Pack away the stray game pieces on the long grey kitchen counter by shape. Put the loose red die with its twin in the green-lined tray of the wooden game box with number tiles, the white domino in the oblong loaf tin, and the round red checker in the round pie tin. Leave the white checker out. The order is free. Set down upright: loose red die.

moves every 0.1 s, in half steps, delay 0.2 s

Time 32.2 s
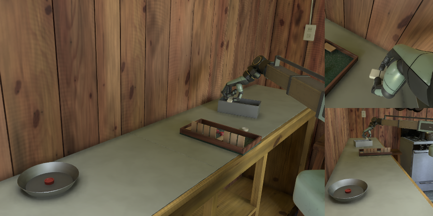C519 R593615629485597481418498557009t518529607i518563608m506543568r490541561e630568601

R588498605509516492500
R587502604509514492500t499501499
R578512596508512494500
R569524582504508496500
R549536557503506497500
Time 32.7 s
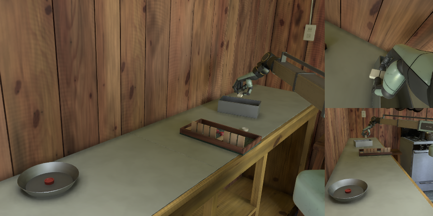C519 R611614652487599489425498566009t518529607i518563608m506543568r490541561e643567617

R529542534
R511532512
hold
R500504500
hold
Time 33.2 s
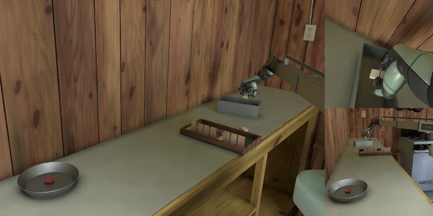C519 R621621664489599491428498569009t517529606i518563608m506543568r490541561e650573627

hold
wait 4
R500518497
R498538496
R498562496
R500572497
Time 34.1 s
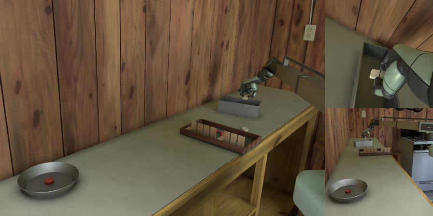C519 R621622664489599491428498569009t517529606i518563608m506543568r490541561e650574627

R501572499
R501568499
R501558499
R500548500
R500536500
